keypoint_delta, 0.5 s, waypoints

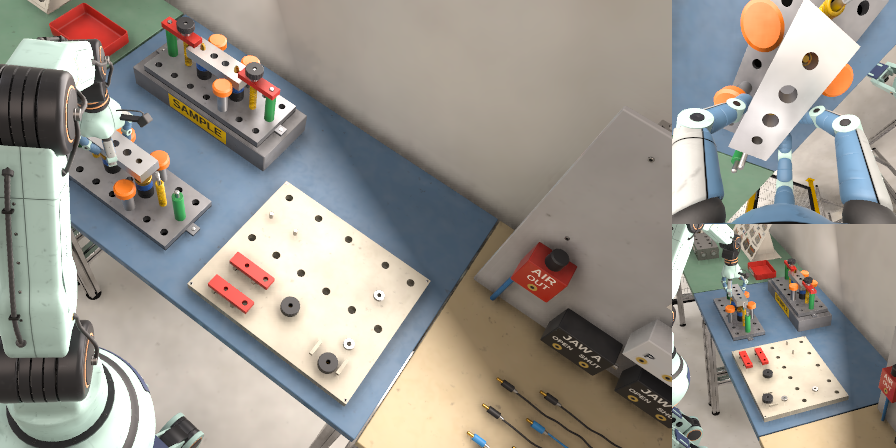R -312 1040 735, 3 100 -1, -55 1 -83, 47, tips 0 -47 147, 16 15 144, -22 14 144. Base. Camera 1149, 14 86 50, 99 -16 0

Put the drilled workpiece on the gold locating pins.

R500526499492501488509501514t500531491i499479494m498484497 B500500500
